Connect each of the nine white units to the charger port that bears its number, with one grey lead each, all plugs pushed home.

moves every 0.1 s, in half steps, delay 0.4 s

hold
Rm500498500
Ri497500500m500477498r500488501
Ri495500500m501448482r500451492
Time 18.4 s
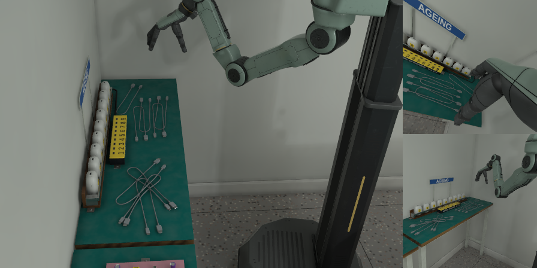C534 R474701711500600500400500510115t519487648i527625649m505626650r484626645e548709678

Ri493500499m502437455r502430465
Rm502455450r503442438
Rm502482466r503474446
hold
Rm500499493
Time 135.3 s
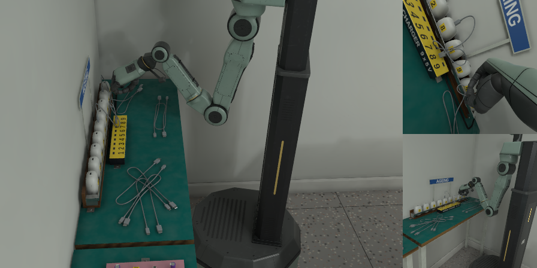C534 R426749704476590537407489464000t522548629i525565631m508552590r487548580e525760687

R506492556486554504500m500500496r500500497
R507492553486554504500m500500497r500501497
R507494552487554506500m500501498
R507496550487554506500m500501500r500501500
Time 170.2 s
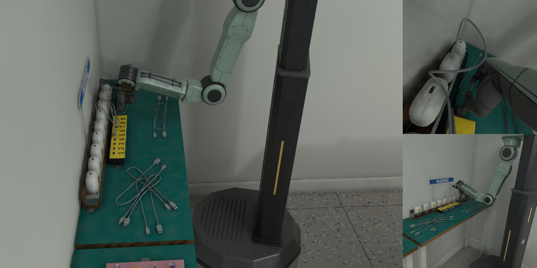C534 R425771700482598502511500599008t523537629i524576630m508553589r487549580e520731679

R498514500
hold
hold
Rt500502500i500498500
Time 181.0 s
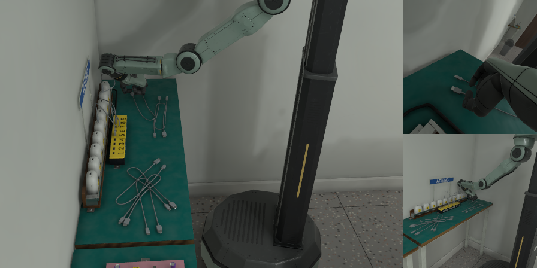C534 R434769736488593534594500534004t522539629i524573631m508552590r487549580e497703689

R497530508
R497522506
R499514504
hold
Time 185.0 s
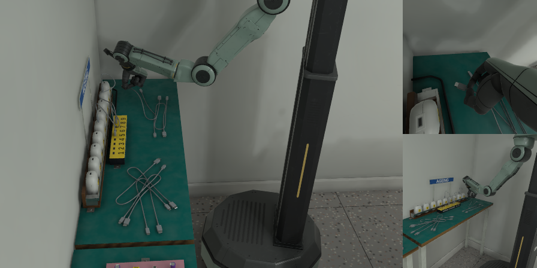C534 R430763730475597495548517586000t523546629i526563631m508554576r486551568e515717689

R507498463492444497500
R507498463494444499500
R509498462496442499500
R509496462498442500500
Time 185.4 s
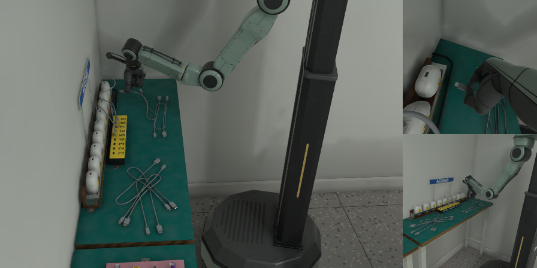C534 R431763722483596479513523596000t523546629i526563631m508554576r486551568e522722688

R509494464498444502500
R511496464500444502500
R511494464502442502500
R511494464503442504500
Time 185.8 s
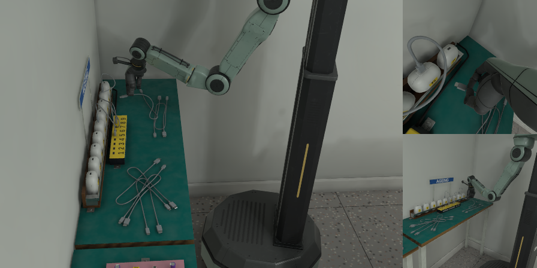C534 R433762714496596472470526592000t523546629i526563631m508554576r486551568e529726687

R512492466503444506500
R513494466505444507500
R512492466507444509500
R512492468510446511500
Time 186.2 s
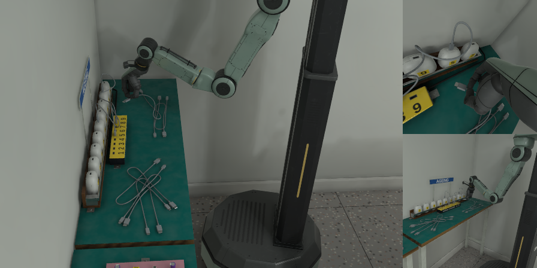C534 R436761706506596474433523570000t523546629i526563631m508554576r486551568e535728686

R510490468510446513500
R510490468512446513500
R508488471512446514500t502509495
R508488471512448516500
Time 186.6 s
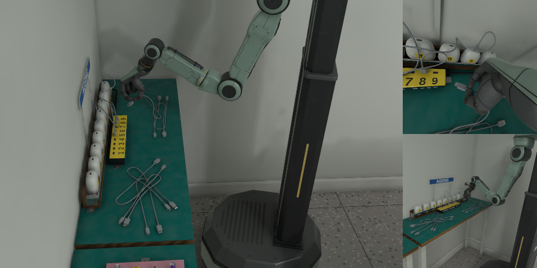C534 R439759699509598484408514537000t523546629i526563631m508554576r486551568e541730685

R506488471515448518500
R506486469515448520500
R504486469517450522500
R502484471517452524500
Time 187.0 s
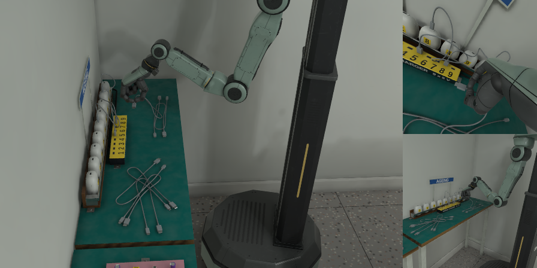C534 R440756692502600497400502497000t523547629i526563631m508554576r486551568e547732684

R502482469518452526500
R500480470518454528500
R500482470520456528500
R498478470520458532500
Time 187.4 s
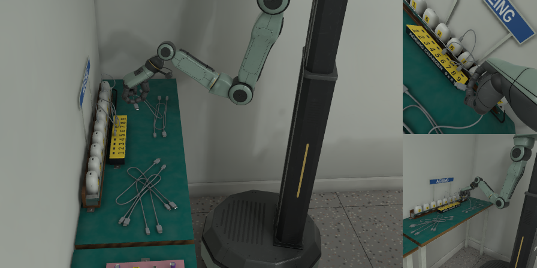C534 R440753686484598508410489458000t523547629i526563631m508554576r486551568e552733683

R496478468521458533500
R496476468521460533500
R494474469521462535500
R492474469522464539500
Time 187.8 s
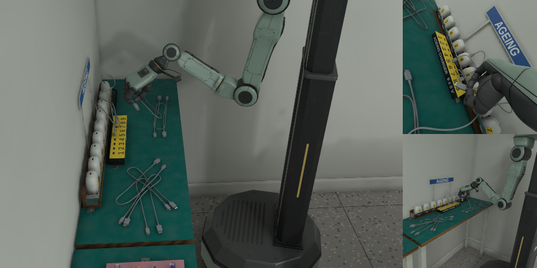C534 R439748679458590513434480428000t523547629i526563631m508554576r486551568e557734682

R490472469522466541500
R488474469522468543500
R486476470522472545500
R478486471522476545500
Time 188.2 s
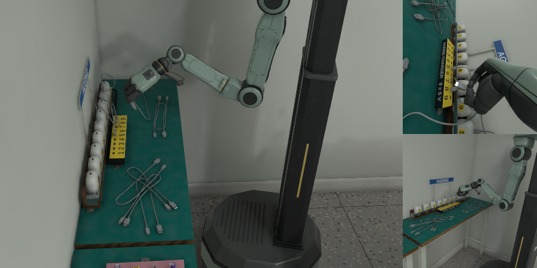C534 R436741672432572511464480409000t523547629i526563631m508554576r486551568e562735681

R466502470522480543500
R462516475519486536500
R470524484511492521500
R479526491505496507500
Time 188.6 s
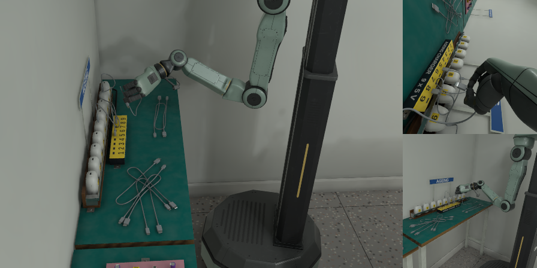C534 R431735664408539503493491401000t523547629i526563631m508554576r486551568e565735680

R487518496
R494510499t503508496
hold
R500502500
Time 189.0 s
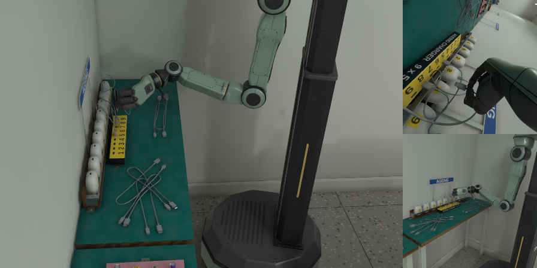C534 R424739660404527501499498400000t523547629i526563631m508554576r486551568e562735680

hold
hold
hold
hold
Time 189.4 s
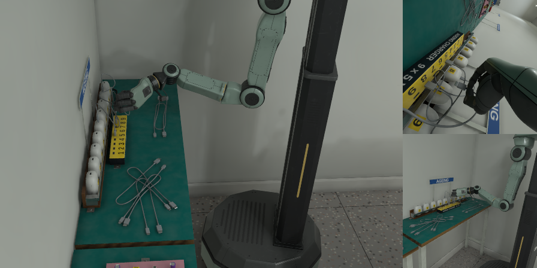C534 R424740660404527501499498400000t524546629i526563631m508554576r486551568e562735680

R500502498502500502500
R500516498505498507500
R500532500506496511500
R500548500506496511500
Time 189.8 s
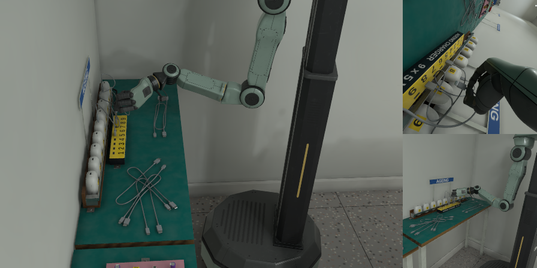C534 R424740660404526501499498400000t524546629i526563631m508554576r486551568e562735680

R500556498505496509500
R500546498
R498530500
R500520500
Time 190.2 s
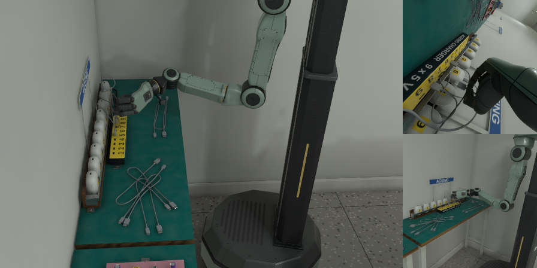C534 R423747660402520499501502400000t524546629i526563631m508554576r486551568e563735680

R500514500
R500514500
R500516500
R502518500
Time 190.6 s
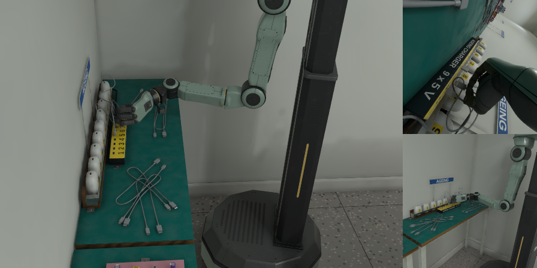C534 R423755660402518498502503400000t524546629i526563631m508554576r486551568e563735680

R502518500t500509495
hold
R500516500
hold
